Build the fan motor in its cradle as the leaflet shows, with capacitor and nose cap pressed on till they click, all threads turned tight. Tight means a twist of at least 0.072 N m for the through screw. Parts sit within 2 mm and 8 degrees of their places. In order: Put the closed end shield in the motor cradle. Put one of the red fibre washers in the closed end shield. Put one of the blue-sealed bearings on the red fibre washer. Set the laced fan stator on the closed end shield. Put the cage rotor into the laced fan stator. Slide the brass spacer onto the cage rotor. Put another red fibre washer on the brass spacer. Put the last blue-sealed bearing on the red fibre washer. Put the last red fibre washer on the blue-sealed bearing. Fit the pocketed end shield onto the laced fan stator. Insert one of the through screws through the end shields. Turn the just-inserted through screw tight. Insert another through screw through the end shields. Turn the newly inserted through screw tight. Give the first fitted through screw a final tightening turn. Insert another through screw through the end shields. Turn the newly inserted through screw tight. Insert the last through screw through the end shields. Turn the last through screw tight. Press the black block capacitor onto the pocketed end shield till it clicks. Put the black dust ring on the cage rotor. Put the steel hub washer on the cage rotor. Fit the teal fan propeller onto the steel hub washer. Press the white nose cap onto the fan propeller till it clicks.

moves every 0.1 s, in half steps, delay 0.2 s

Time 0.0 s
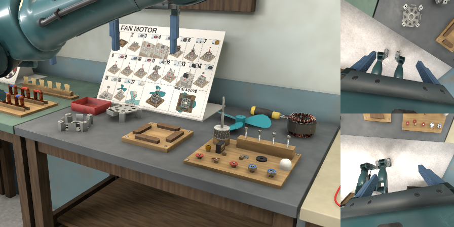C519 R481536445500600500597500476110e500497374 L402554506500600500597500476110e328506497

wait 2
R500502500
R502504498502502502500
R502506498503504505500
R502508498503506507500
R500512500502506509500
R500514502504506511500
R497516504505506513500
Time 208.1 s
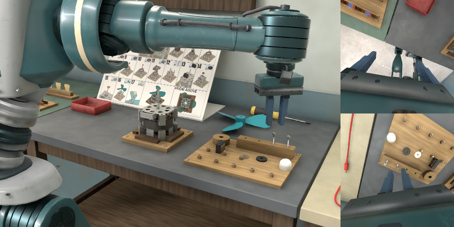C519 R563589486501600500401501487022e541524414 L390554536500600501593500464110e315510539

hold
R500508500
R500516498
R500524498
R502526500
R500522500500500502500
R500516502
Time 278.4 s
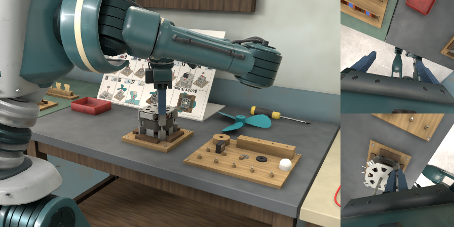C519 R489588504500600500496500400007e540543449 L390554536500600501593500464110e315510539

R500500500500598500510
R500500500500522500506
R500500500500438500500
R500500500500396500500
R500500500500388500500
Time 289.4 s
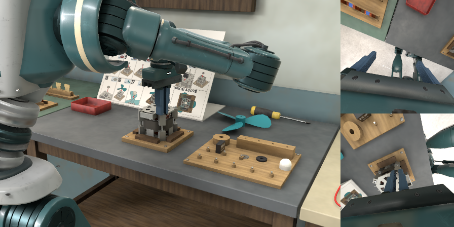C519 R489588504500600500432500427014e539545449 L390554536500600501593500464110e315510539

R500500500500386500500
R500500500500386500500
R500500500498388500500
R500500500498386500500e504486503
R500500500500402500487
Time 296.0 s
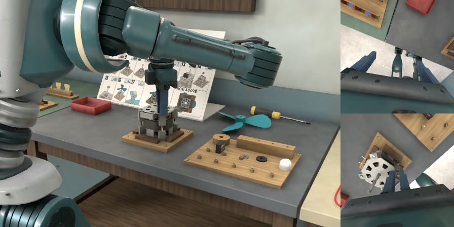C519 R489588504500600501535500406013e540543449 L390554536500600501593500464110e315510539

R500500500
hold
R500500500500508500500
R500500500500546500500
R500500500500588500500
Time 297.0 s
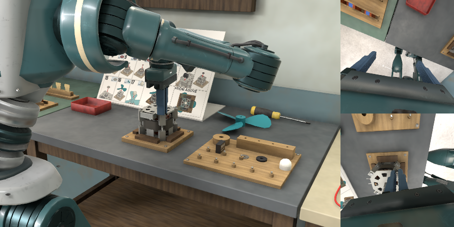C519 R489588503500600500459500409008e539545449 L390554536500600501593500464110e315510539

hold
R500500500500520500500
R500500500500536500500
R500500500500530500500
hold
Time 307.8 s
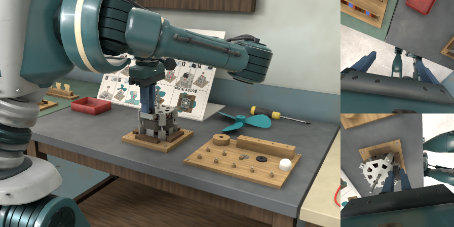C519 R479587505500600500450500414022e538543459 L390554536500600501593500464110e315510539

R502492500
R502478500
R504454499500498500500
R513428497500496500500
R535416487500488500510e517448477
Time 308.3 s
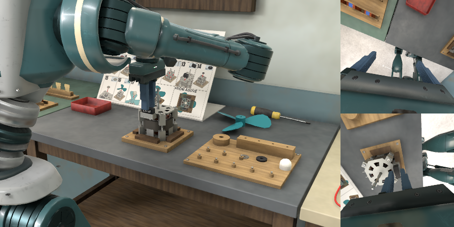C519 R479584505500600500450500414019e538542459 L390554536500600501593500464110e315510539

R565424472500478500500e525444436
R592448462500468500515
R607484455498462500500
R614516452498460500500
R614534452498460502500
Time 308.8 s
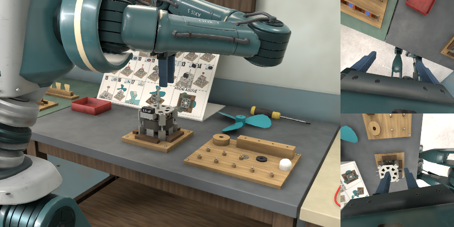C519 R495566499500600501467501406038e543531447 L390554536500600501593500464110e315510539

R612546453500460500500
R607556455500460500500
R605562454500460500500
R601566457500462498500
R598570459500464498500
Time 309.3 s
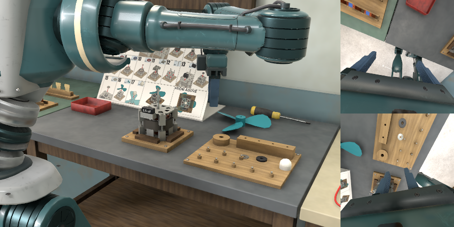C519 R525578487499600500502500400038e541523416 L390554536500600501593500464110e315510539

R596572458500464500500
R585568462500468500500
R567558471500474498500
R542544482500484498500
R520534494500492500500
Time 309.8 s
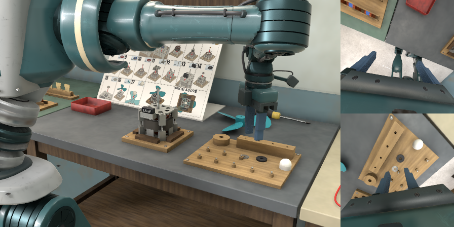C519 R550596477499600500533500405038e538519406 L390554536500600501593500464110e315510539

R504522499
R500510500
hold
hold
hold
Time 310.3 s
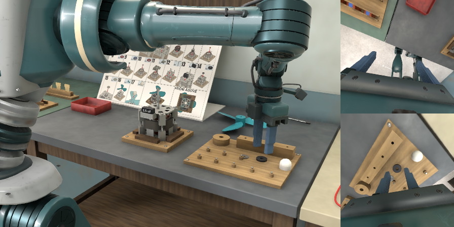C519 R554602476499600500538500407038e539519407 L390554536500600501593500464110e315510539

hold
R500510502
R500518502
R500526500
R500526500
R500524500
R500518500
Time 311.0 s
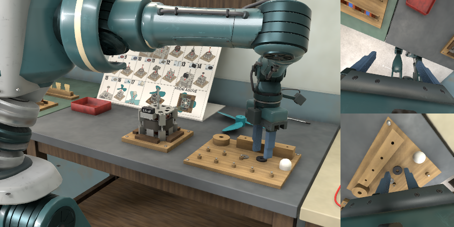C519 R554606476499600500538500407038e539521409 L390554536500600501593500464110e315510539

R500510500
hold
hold
R500500498498500498485
hold
R500500500500500500500
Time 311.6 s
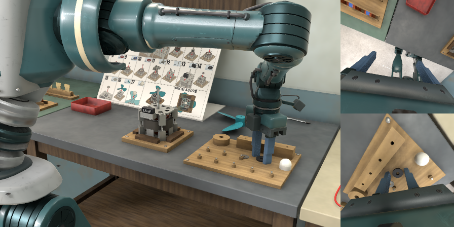C519 R554609476499600500538500407038e540522410 L390554536500600501593500464110e315510539

hold
hold
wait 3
R498488500
R496472501
R486448509
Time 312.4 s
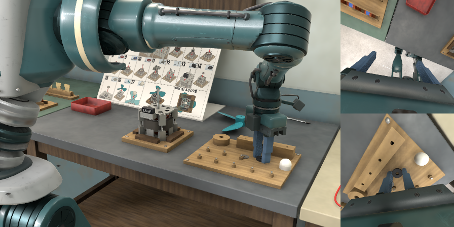C519 R554609476500600500538500407027e540522410 L390554536500600501593500464110e315510539

R471432521
R452422533
R434420544
R420426551
R415434556
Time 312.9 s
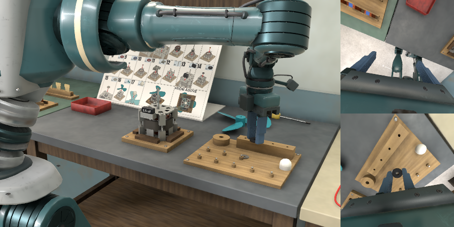C519 R548595480500600500538500407027e539520408 L390554536500600501593500464110e315510539

R413442558
R410446559e521528576
R408450561e517526589
R408452563
R404458562
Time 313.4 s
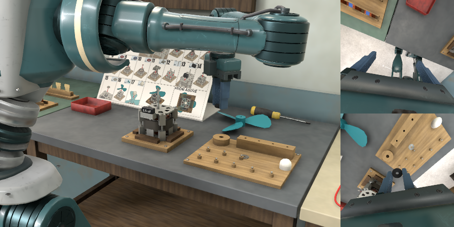C519 R525578493500600500538500407027e543526421 L390554536500600501593500464110e315510539

R406462562
R406468562
R411474557e482488607
R427484546502500500500e481472584
R448496532e485472554
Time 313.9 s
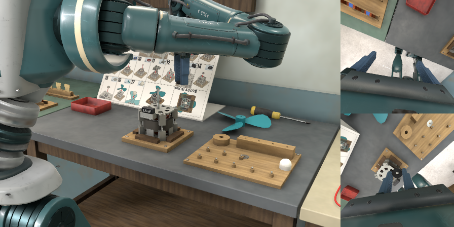C519 R500567509500600499538499407027e542532451 L390554536500600501593500464110e315510539

R472512517e493490523
R491518506
R500516500
L500500500
hold
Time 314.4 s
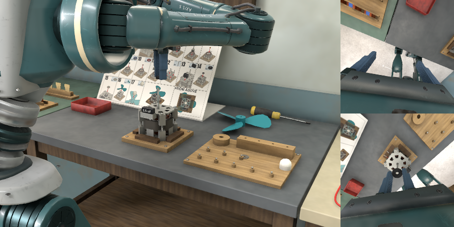C519 R488567516500600500538500407027e539528464 L390554536500600501593500464110e315510539

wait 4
R494508501
R490516500
R490522498
R493522496
R496522499
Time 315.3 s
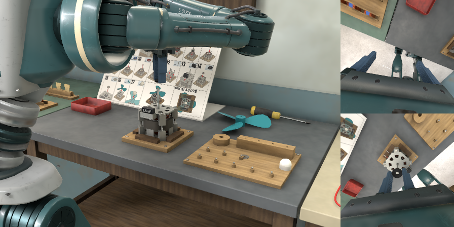C519 R487569516500600500538500407027e538529464 L390554536500600501593500464110e315510539

R500524500
R500534500
R500546500
R500552500
R500554500
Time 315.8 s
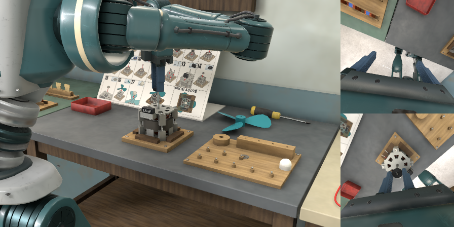C519 R486576516500600500538500407027e538532463 L390554536500600501593500464110e315510539

R500542500
R500528500
R500514500
hold
hold
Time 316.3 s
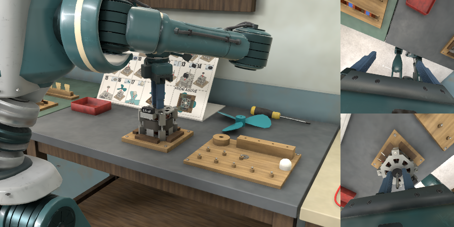C519 R486588516500600500538500407027e538537462 L390554536500600501593500464110e315510539

hold
R500500500500500500510
R500500500500500500506
hold
hold
